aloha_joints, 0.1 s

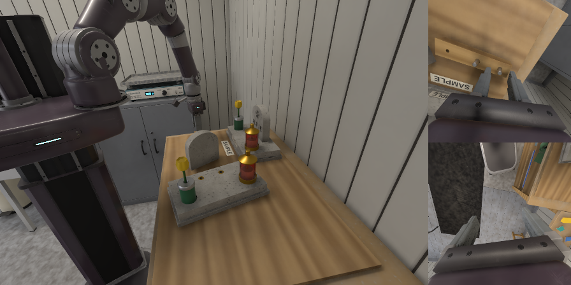R joints -24 8 5 123 0 44 24, 345 -56 348, 0 0 -100, 0 100 0, 94. L joints 124 46 33 78 1 22 -45, -165 540 81, 0 0 -100, -98 18 0, 38. Torso joints 834. Base. Camera 635 205 460, -78 41 -48, 50 87 -7
[2.165, 0.809, 0.574, 1.365, 0.021, 0.391, -0.790, 0.40, -0.416, 0.134, 0.083, 2.155, 0.005, 0.763, 0.413, 1.00, 0.834, 0.000, 0.000, 0.000]

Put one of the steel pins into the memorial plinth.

[2.164, 0.855, 0.579, 1.336, 0.022, 0.366, -0.790, 0.40, -0.416, 0.134, 0.083, 2.155, 0.005, 0.763, 0.413, 1.00, 0.834, 0.000, 0.000, 0.000]
